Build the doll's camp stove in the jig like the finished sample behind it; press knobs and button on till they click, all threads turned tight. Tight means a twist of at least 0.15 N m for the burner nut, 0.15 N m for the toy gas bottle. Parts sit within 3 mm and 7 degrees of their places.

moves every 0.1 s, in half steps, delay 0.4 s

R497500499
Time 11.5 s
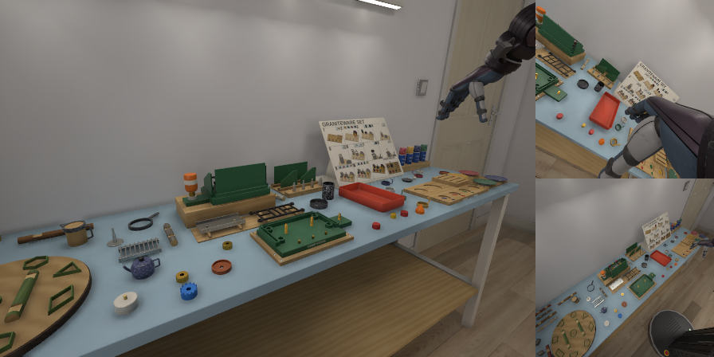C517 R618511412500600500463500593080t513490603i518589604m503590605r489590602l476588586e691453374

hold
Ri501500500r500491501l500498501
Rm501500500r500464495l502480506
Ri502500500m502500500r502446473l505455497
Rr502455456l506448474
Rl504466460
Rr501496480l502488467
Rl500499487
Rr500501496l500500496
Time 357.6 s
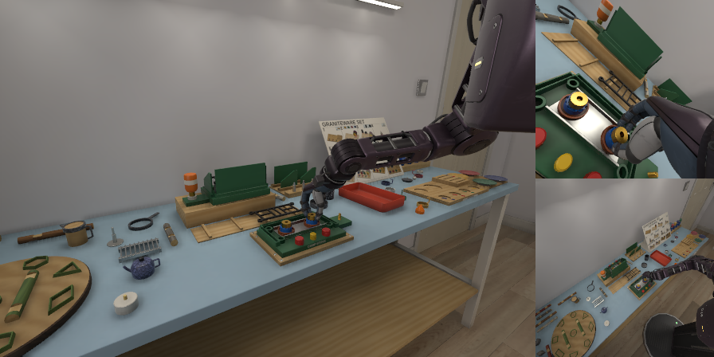C517 R531574413500600500450500587024t511521604i520557605m505559605r492534548l482534543e609517395

R499500498500392500500r499500503
R499500498500378500500r500500502l500500501
R500498500498388501500m501500500r500500502l500500501
R500496500499408503500l500500501
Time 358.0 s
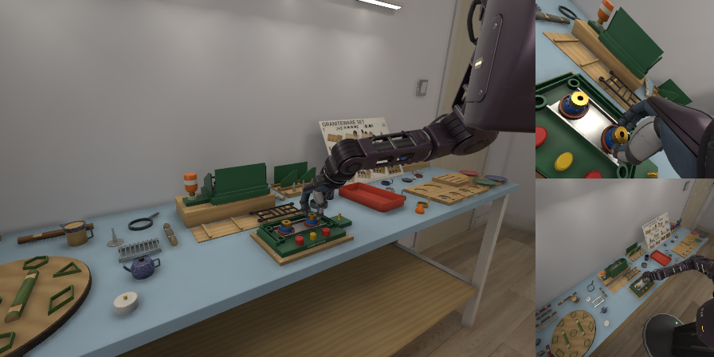C517 R530574412500600500447500585027t512519604i520559605m505560605r492533551l482533545e610516395

R499496503499426503500r500500501l500499502
R500498500500436500500l500500501
R499498503502438499500l500500501
R500498500500432500500
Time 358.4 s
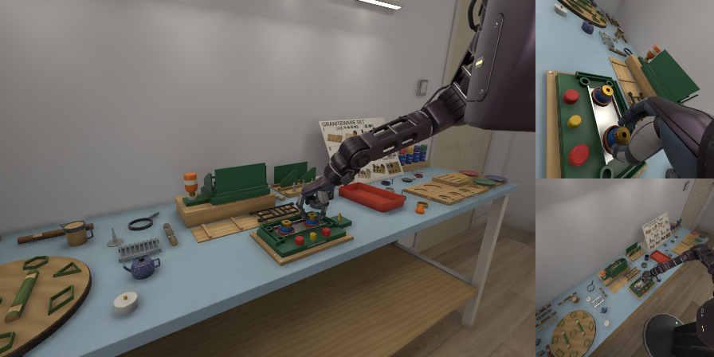C517 R531575412501600500405501530028t512519604i520560605m505560605r492534554l482533548e612500406

R498498497500426500500
R497498495498420501500t501502500i500497500m500497500e466522504
R497498495498406501500t501504500i500495500m500495500
R498498497498390501500
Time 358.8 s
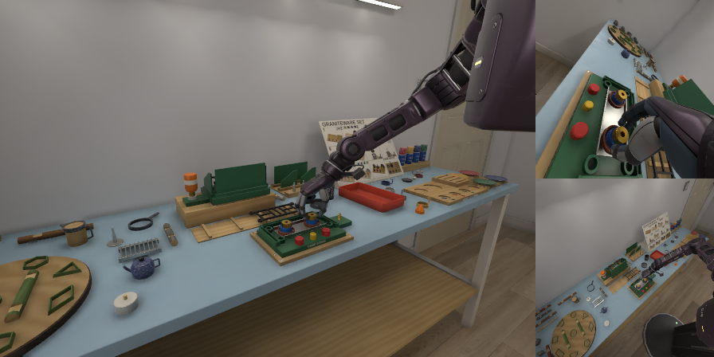C517 R531575413501600500402501481028t512519604i520560605m506560605r492534555l482533550e606493411

R498498497499412503500t500503500i500496500m500496500
R499498498500452500500t500500501
Rt500505499i499497499m499497499
Rt501512497i499495498m499496498r500500498l501500498
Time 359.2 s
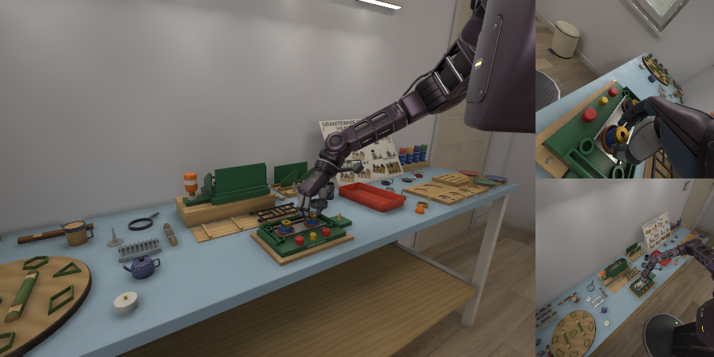C517 R531575413501600500421501439024t512520604i520557605m506558605r492533555l482533550e601496411

Rt501515496i499493498m499494497
Rm500494497r500500497
Rt502514496i499491498m500492498l501500498
Rt502515495i498490497m500492497r500500498
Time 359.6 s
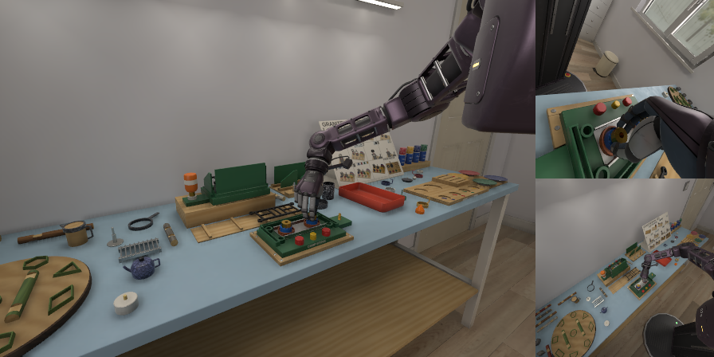C517 R530574413500600500450500413019t513522604i520555605m505554605r492533555l482533550e593500412

Rt502516495r500500498l500500498e507520488
Ri498490497m500492497r500500498l500500498e509530482
Rt502517495r500500498e511538478
Rr500500498l500500498e507536478
Rt502518494m500491496r500501498e506538477
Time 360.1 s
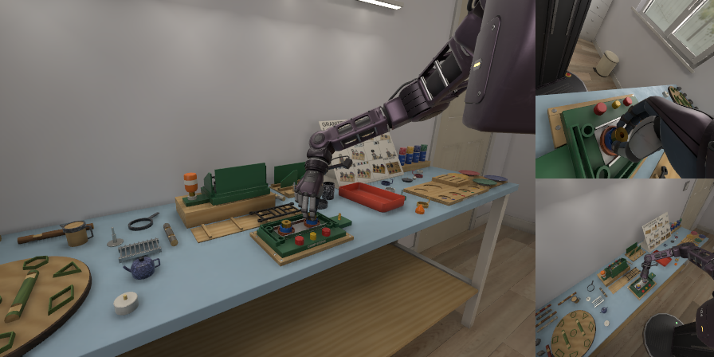C517 R530574413500600500450500413017t512524604i520554605m505553605r492533552l483533547e593501411

Ri499489497l500501499e504540473
Rl500501499e502536474
hold
Rt502519493i498489496r499501499l500501499
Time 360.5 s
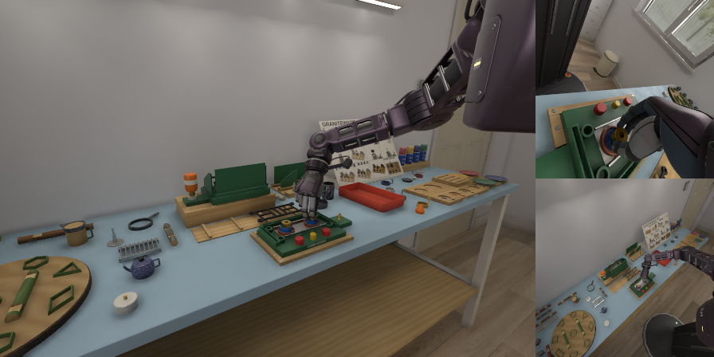C517 R530574413500600500450500413017t512524604i520554605m505553605r492533550l482533545e594506408

hold
Rt502518494i498490496
Rr500501499
R501498497500506500500t502519493i497489496
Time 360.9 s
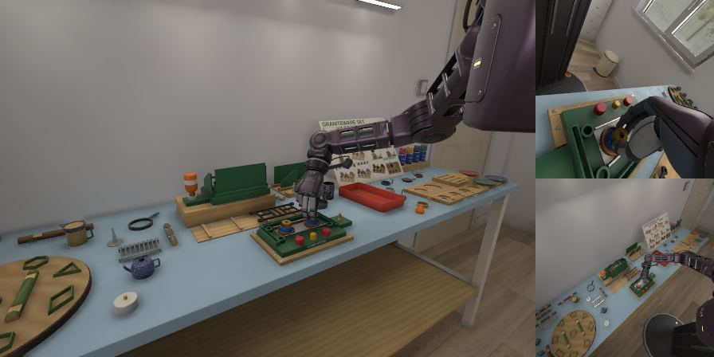C517 R530574413500600500450500414016t512524604i521553605m505553605r492534548l482534543e595513404

R501500497500542500500
R501500497502586499500e572480492
R502500499502616499500t503521493m500491496r500501500
R502500499500626500500e585474483
R499500496499624503500e572514456
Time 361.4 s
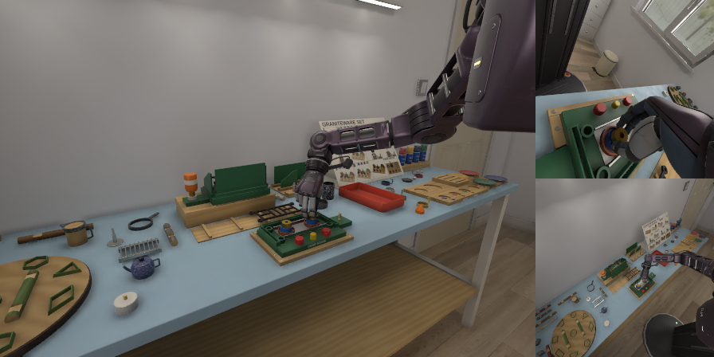C517 R530574413500600500447500415016t512524604i520553605m505553605r492536547l482535543e595513404

R498500494499622503500e554554427
R497500495501624502500
R498500497500630500500
R499500498502632499500t507520493m499489496e463622361
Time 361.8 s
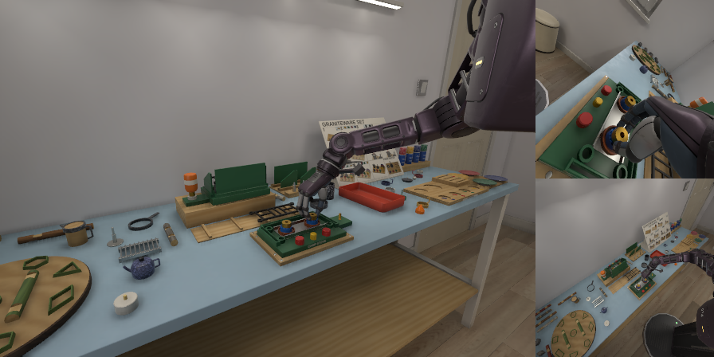C517 R531575413501600500405501470016t511525604i520554605m505554605r492536547l482535543e608509402

R500500500500632500500t506518494i499490497m499490496
R501500497502600499500t502508498i499495499m500496499
R501500497502554499500t498500500i499500500m501501500
Rt498497500i499502500m501503500
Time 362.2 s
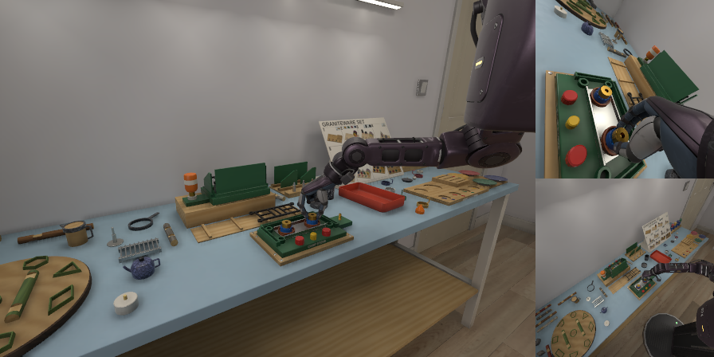C517 R530575413500600499412501548016t510524604i520553605m505554605r492536547l482535543e615522386

Rt499495500i500504500m500504500
R499500498500500500500m500504500
hold
Rt501498500i500502500m500502500r500500501l500499502
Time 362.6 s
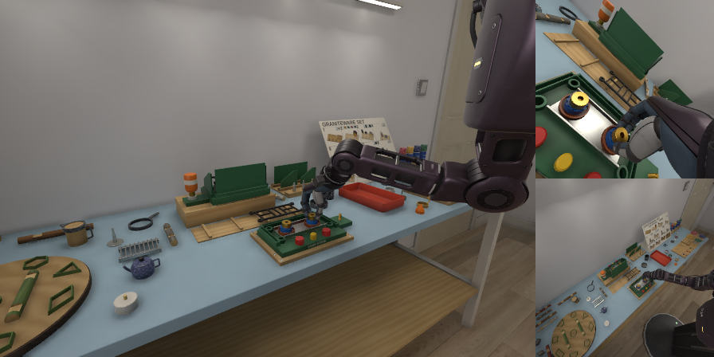C517 R531574413500600500450500587019t510523604i519555605m505555605r492536547l482535543e605538366

R499500498500498500500t502499500r500498505l500498505
R499500498500466500500t503499500r500499503l500499504
R499500498500420500500i500501500r500498505
R499498498500384500500r500499504l500500501
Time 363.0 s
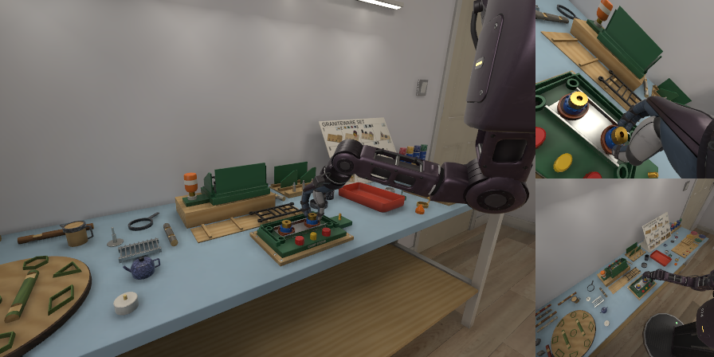C517 R531574413500600500450500587026t509519604i520558605m506559605r492536547l482535543e604538366

R499498498500372500500l500500501
R499498498500374500500l500500501
R500496500500380500500r500500501l501500501
R502496506500386500500r500500501l501500501
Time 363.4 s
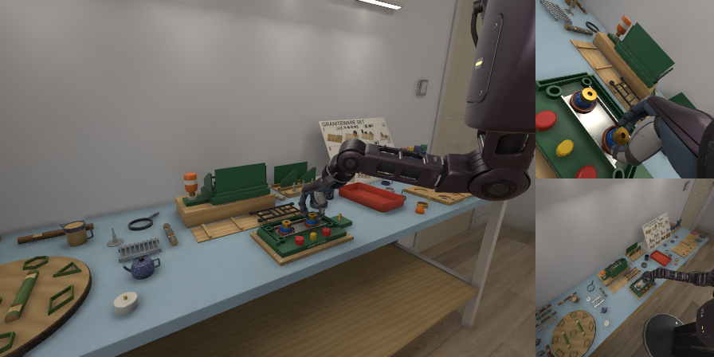C517 R530575412500600500420500560029t512518604i520560605m506560605r492534553l482533547e613529377

R502496506498382501500l500500501
R498496501498378501500t500504501i500495500m500495500l500500502
R496496498497372502500
R495496496498388501500t500504500i500495500m500495500
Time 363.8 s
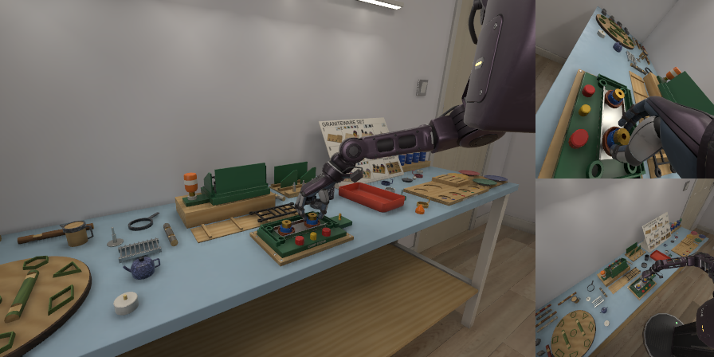C517 R531575412502600501401502486029t512518604i520560605m506560605r492534555l482533548e613510399

R498498497498430501500t500503500i500498500m500499500
R501498497500470500500t501506498i500497499m500498499l500500499
Rt501514496i499494498m499495498r500500498l500500498
R501500497502518499500t501514496l501500498e514492503
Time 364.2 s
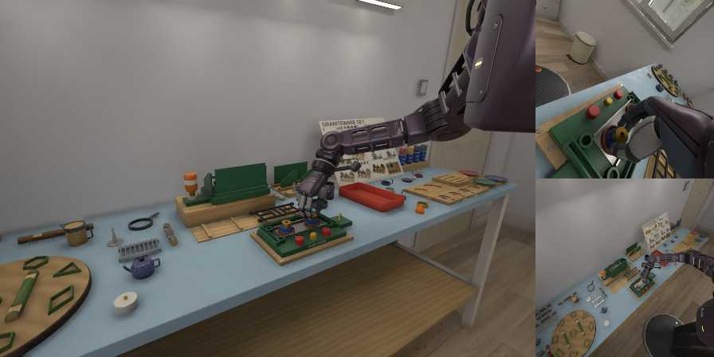C517 R531575413500600500433500426022t512521605i520556606m505556605r492534555l482533550e602511403

R499500498502562499500m500494497r500500497l501500498
R499500498502602499500t501514496i499494498l501500498
R500500500500622500500t501515496i499493498m500493498r500500498
R501500497501624502500t501517495i499492498m499492498r500500498l500500498e578486476
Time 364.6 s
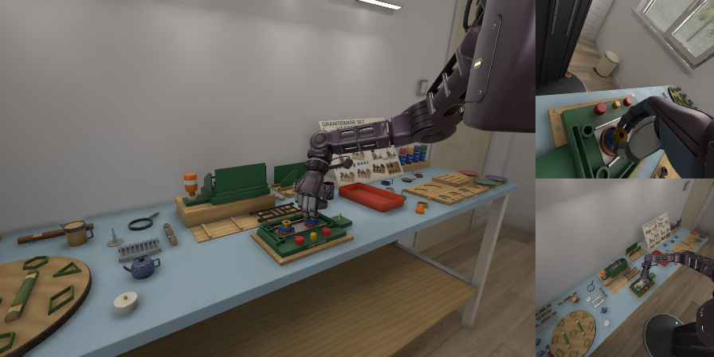C517 R531574413500600500450500413018t513523604i520554605m505554605r492534554l482533549e595512404

R498500497499620503500t502519494i499491498m499491497r500500498l500500498e564524449
R497500495499620503500t502520493i499490497m500489496r500500498e548564421
R496500498498622501500r500500498l500500498
R497500499500628500500t504521493r500500498e490618371
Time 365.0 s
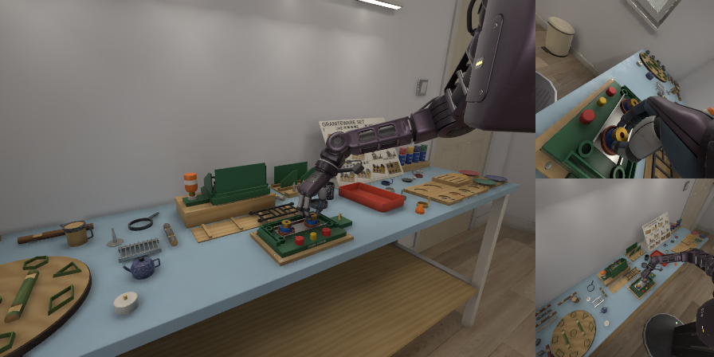C517 R531575413501600500409501459017t512524604i519554605m505554605r492534552l483533547e606509403

R500500500502632499500r500501498l500501498
R500500500502626499500t504516495i499494498m499492497l500501499
R502500499502588499500t501505499i499498500m500497499r500500501l500500501
Rt499499500i500501500m500501500
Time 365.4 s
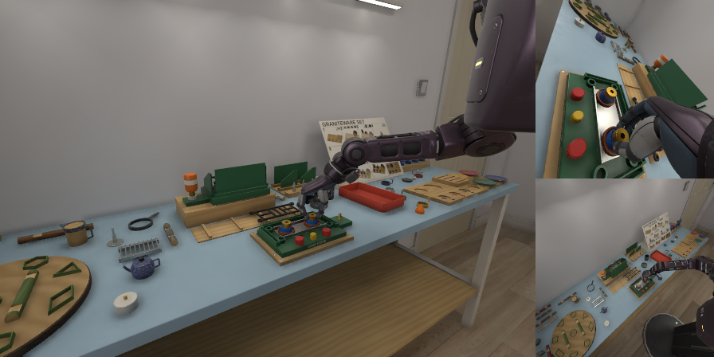C517 R530575412500600499410500543016t511524604i520552605m506554605r492534549l482533544e615523385

R502500499501512497500t499496500i500502500m500503500
Rt499495500i500504500m500504500
Rt500495500i500506500m500505500r500500502l500500501
R499500498t501497500i499506500m500503500
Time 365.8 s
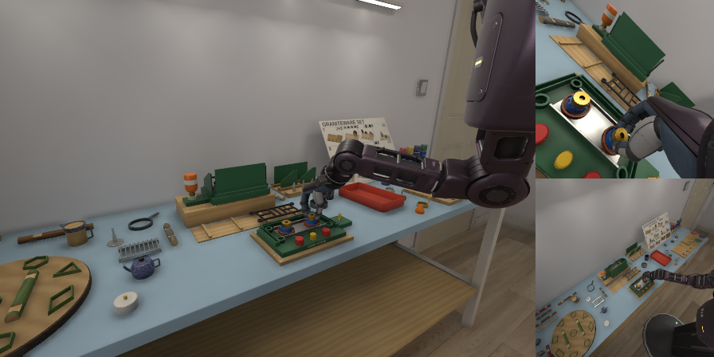C517 R530574413499600500448499586018t512524604i520553605m506555605r492534549l482534544e606536368

Ri500503500r499501504l500500501
R499500498500492500500r500500504l500500501
R499500498500452500500t501500500l500500501
R499500498500408500500r500500502l500500501
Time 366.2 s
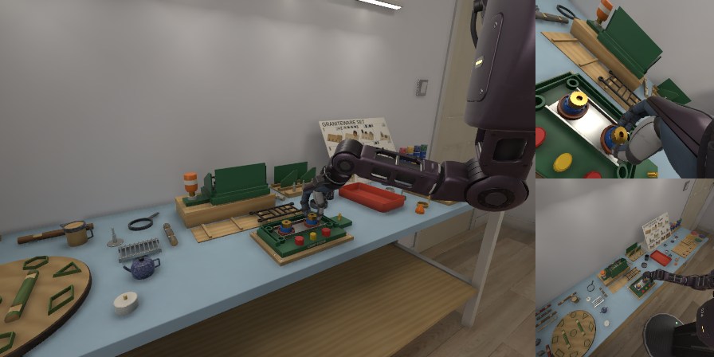C517 R531574413500600500451500587028t511519604i520559605m506560605r492534550l482533545e605537367

R499500498500378500500l500500501
R499500498500370500500l500500501
R500498500498374501500l500500501
R501498502500382500500l500500501
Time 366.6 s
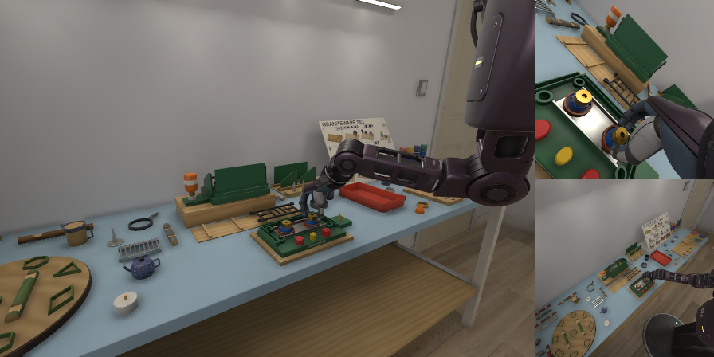C517 R530574412500600500430500571029t512518604i520561605m506560605r492534555l482533547e611532374

R502498506500386500500l500500501
R499498503500386500500l500500501
R497496499498380501500t500505500i500495500m500495500l501499502
R497496495498374501500
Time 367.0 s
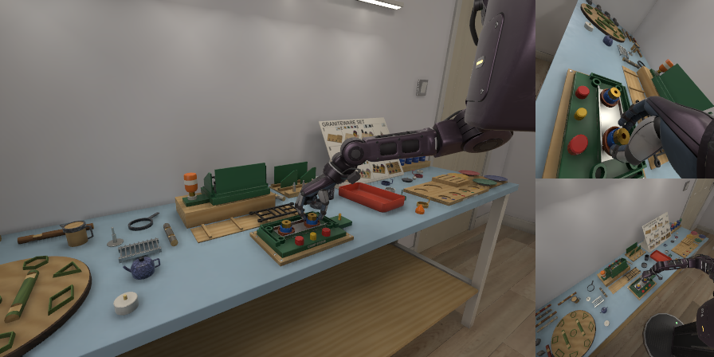C517 R530575412501600500400501507029t512518604i520561605m506560605r492534555l482533548e615515393

R498496497498396501500i500495500m500495500e418508522
R499496498498438501500t500504500i500496500m500496500
R500498500t501507498i499497499m499497498
Rt501513496i499494498m499494497r500500497l500500498
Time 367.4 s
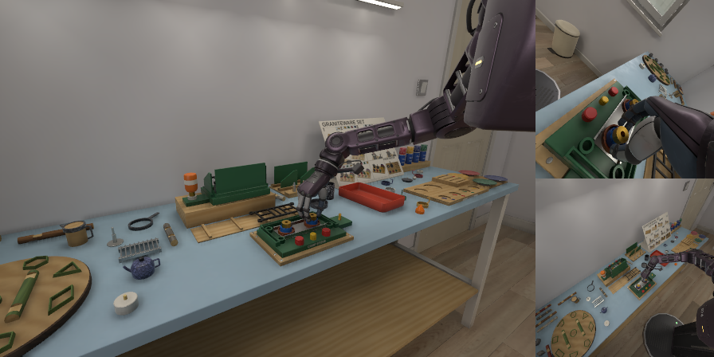C517 R531575413501600501421501438025t512520604i520558605m506558605r492534555l482533549e606509403

R501500497502524499500t501515496i499493498m499494497l501500498
R501500497502570499500t501515496i499491498m500493498
R501500497502606499500r500500498l501500498
R502500499500618500500t503517495i498491497m500493498r500500498
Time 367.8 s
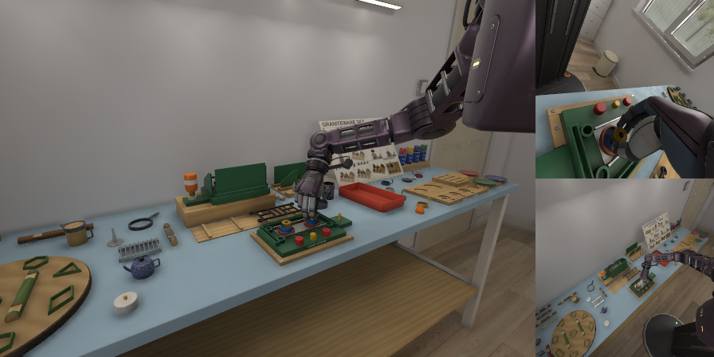C517 R530574413499600500450499414019t513523604i520555605m505554605r492534555l482532550e595510405

R501500497500614500500t504519493i498489496m500491496r500500498l500500498e568482483
R501500497498610501500t504520493m500490496r500500498l500500498e556506469
R499500496499604503500i498488496r500500498
R497500495501608502500r500500498l500501498e530578419
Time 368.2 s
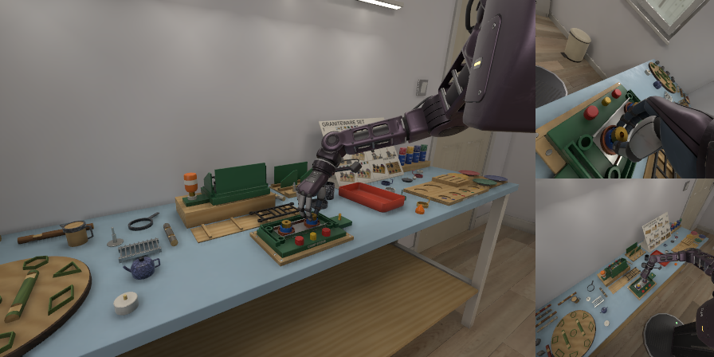C517 R531575413501600501417501445016t511525604i520554605m505554605r492534552l483532547e603508404

R497500495501620502500
R499500498500630500500
R500500500502634499500t506517494i498491497m499492497r500501499
R500500500502600499500t503508498i499496499m500496499
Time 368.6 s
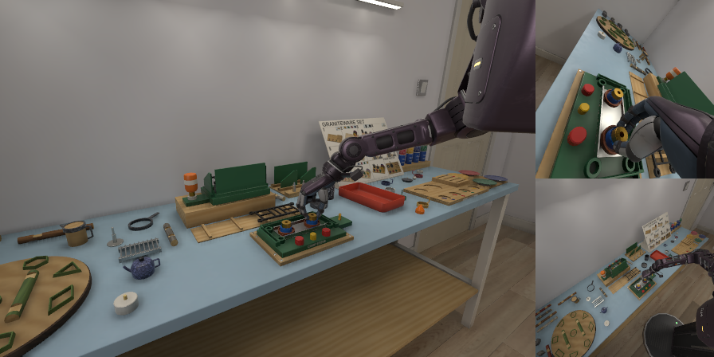C517 R531575413501600499401501511016t510525604i520554605m505554605r492534550l482533545e614508399

R502500499502556499500t499500500i500501500m500501500r500500501
Rt499497500i500502500m501503500r500499501
Rt499496500i500504500m500505500
Rt501494500i500505500m500505500r500500502l500500501
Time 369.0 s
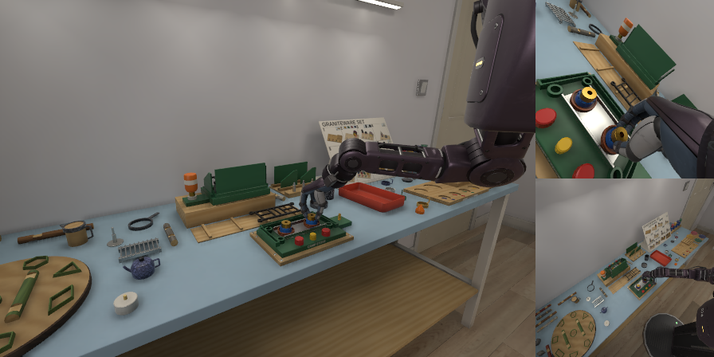C517 R530575412500600499438500579016t511525604i520554605m505553605r492534548l482533544e612530378

Rt502496500r500500503l500499504
Ri500502500
R497498499500498500500
R497500499500466500500t501500500r500500502
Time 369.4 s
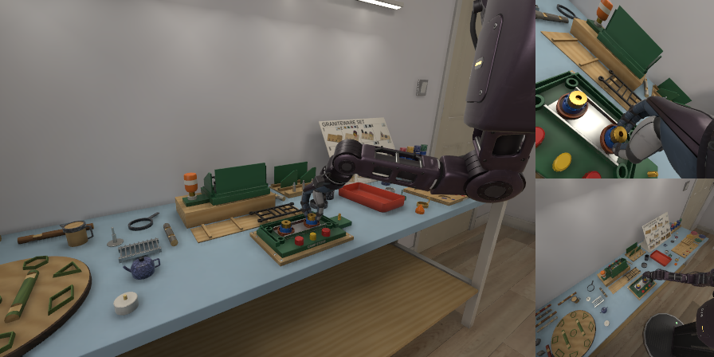C517 R531575413500600500451500587023t510521604i520557605m505557605r492534549l482533544e607535371

R497500499500420500500l500500502
R499500498500384500500
R501498497500370500500r500500502
R502498499498376501500l500500501
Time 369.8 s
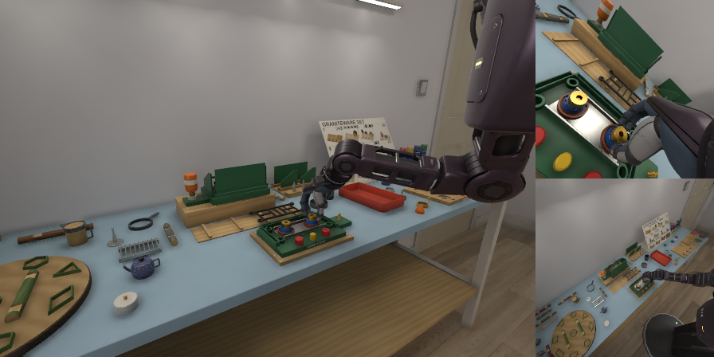C517 R531575413500600500449500586029t512518604i520560605m505560605r492534552l482532548e607535371

R501498502498390501500
R502498506500400500500
R501498504500398500500
R498496501499396503500
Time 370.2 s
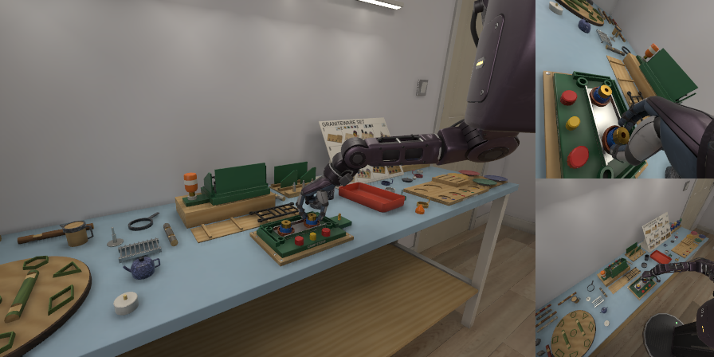C517 R530575412501600500405501531029t512518604i520560605m505560605r492533554l482532549e615520389

R498496497499386503500
R498498497498378501500e413518518
R498498497498404501500
R497496499500448500500
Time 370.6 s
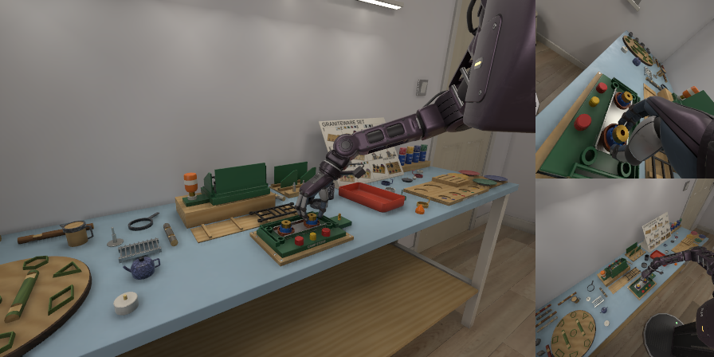C517 R531575413502600500406502466029t512518604i520560605m505560605r492533555l482532550e610505403

hold
hold
R501500497
R499500498500500500500
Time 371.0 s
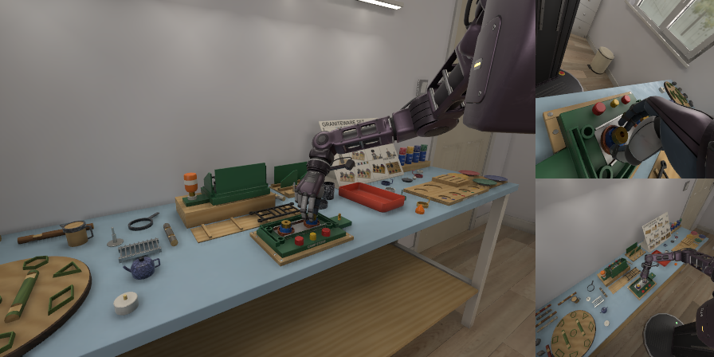C517 R530575413500600499449499414029t512518604i520560605m505560605r492533555l482532550e595509406

hold
hold
hold
Rt500504500i500495500m500495500
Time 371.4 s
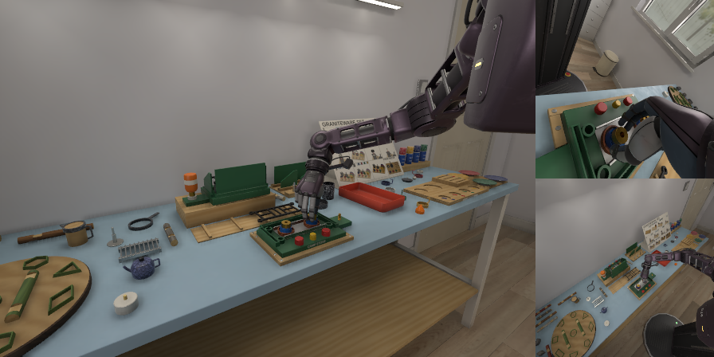C517 R531575413500600500450500414029t512518604i520560605m505560605r492533555l482532550e595509406

R501500497
Rt500504500i500495500
Rt500504500i500496500m500496500
Rm500501500
Ri500499500m500499500
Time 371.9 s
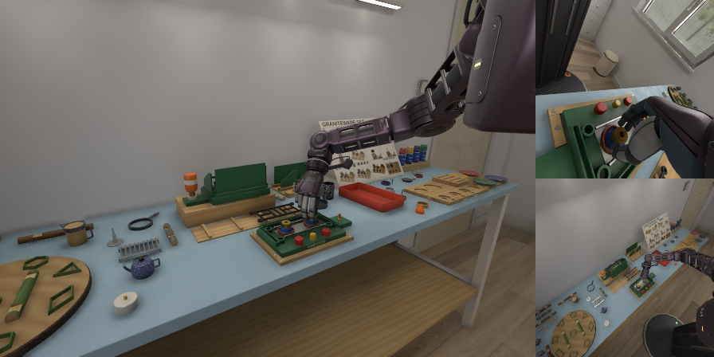C517 R530575413500600500450500414025t512520604i520558605m505558605r492533555l482532550e595509406

Rt501511497i499494498m500494498r500500499l500501499
Rt502521492i498489496m499488495r500500498l501500498
Rt502519493r500500497
Ri498489497m499489496l501500498
Rm500489496r500500498l501500498
Rr500500498
R499498498500514500500r500500498l500500498
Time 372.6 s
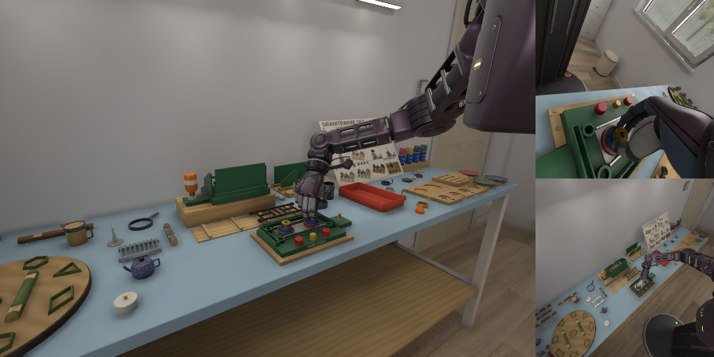C517 R531575413500600500450500414016t513525604i520554605m505555605r492534554l482533549e595509406

R499500498502556499500
R502500499502596499500t501519494r499500498l500500498e573470497
R502500499500612500500t501520493r499500498
R502500499500610500500t502522492i498488496m499488495l500501498
R499500498500604500500t503524490i498487495m499486494r500501499e551482487
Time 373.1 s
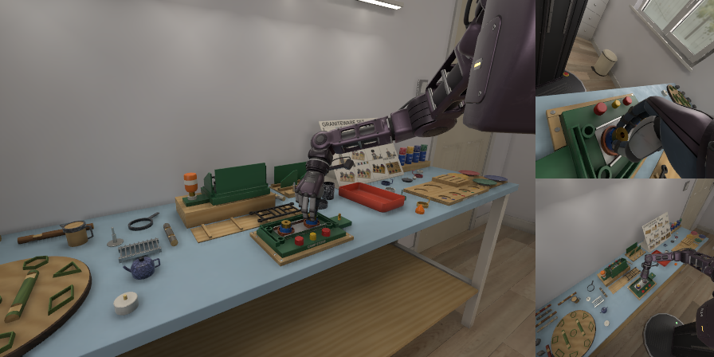C517 R531575412500600500445500416016t513525604i520553605m505554605r492533551l483533546e595509406

R498500497500600500500r500501499e546514468
R497500495499600503500r500501499l500501499
R497500495499608503500t503524491i498488496r500501499e531588418
R497498499501620502500i498489496m500487494
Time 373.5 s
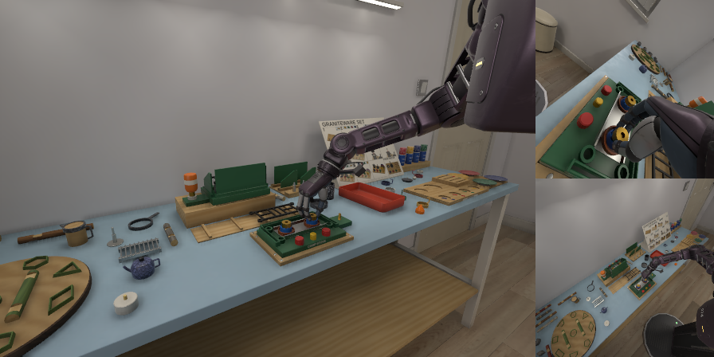C517 R531575412502600500403502477016t512525604i520553605m505554605r492533549l482534544e610502405

R498498501500630500500t504523492m500488495r500501499l500501500
R501498502502628499500t505521493i499491497
R500498500502586499500t505519493i499492497m500489495r500501500
R502498499502542499500t505517494m500490496
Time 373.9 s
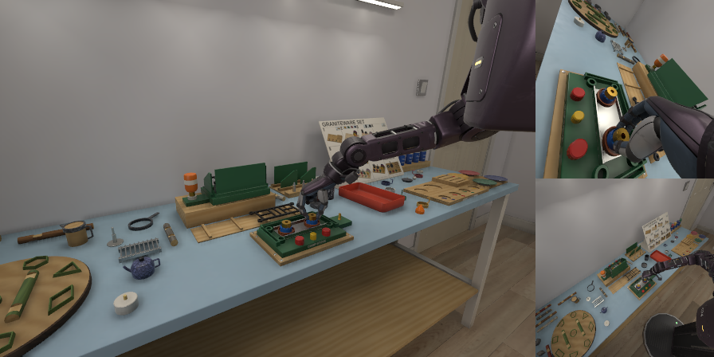C517 R530575412500600499406500534015t511525604i520552605m504554605r492534548l482534543e615510397

Rt505515495i499494498m500491496
Rm500490496
Rt506517494i498492497m499489495
Rt503509498i499496499m499494498
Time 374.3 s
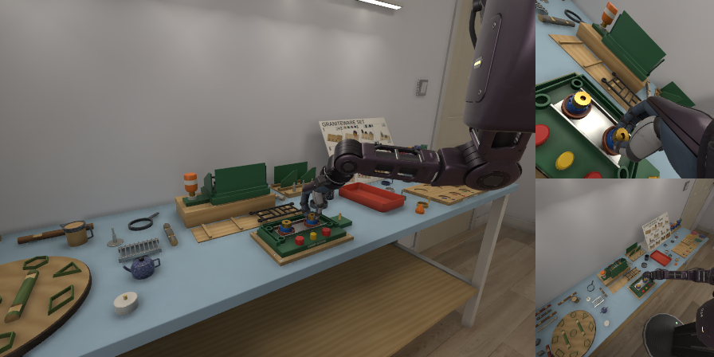C517 R530575413500600500449500586016t510525604i520552605m505555605r492535547l482535543e609531377

Rt499500500i499500500m499500500
Rt500498500i500502500m500502500
Rt500496500i500504500m500504500
Rt501494500i500507500m501506500r500500501l500500501
